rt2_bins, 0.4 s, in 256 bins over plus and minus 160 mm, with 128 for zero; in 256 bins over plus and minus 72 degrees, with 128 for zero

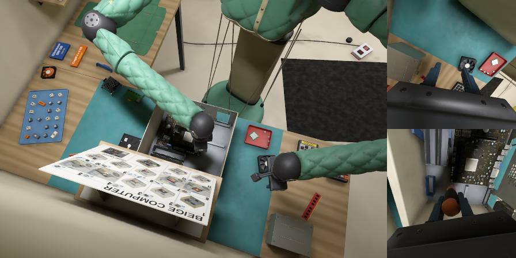R 650 127 179, 1 0 -100, -77 -63 -1, 32. L 607 423 203, 0 0 -100, -80 -60 0, 50. Base. Camera 901 297 1138, -28 -23 -93, -60 80 -1

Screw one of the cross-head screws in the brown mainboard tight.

0 129 128 128 128 128 94 254 128 128 128 128 128 128 139 128 128 128
